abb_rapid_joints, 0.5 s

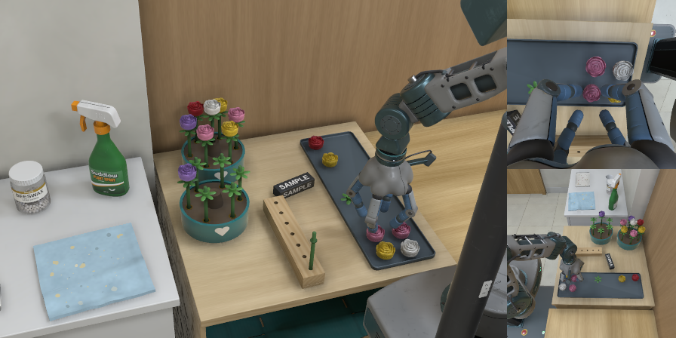R joints 50 -93 5 133 0 41 -93, 369 60 71, 0 0 -100, -72 69 0, 50, tips 0 -35 157, 35 0 157, 0 34 157, -35 0 157. Torso joints 535. Base. Camera -561 643 1059, 74 -24 -63, -29 -96 2
MoveAbsJ [50.1,-93.2,5.2,133.5,0.2,41.2,-93.2], vmax, fine, tool0;
g_MoveTo 50.3;
Set_thumb [0.0,-34.9,157.2];
Set_index [34.7,0.0,157.4];
Set_middle [0.0,34.3,157.4];
Set_ring [-34.8,0.0,157.2];
Set_torso [534.6];
Set_base [0.0,0.0,0.0];

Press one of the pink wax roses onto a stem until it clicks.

MoveAbsJ [49.6,-93.0,7.1,134.0,0.3,38.9,-94.7], vmax, fine, tool0;
g_MoveTo 50.4;
Set_thumb [0.0,-35.0,157.1];
Set_index [34.0,0.0,157.3];
Set_middle [0.0,34.6,157.4];
Set_ring [-34.5,0.0,157.1];
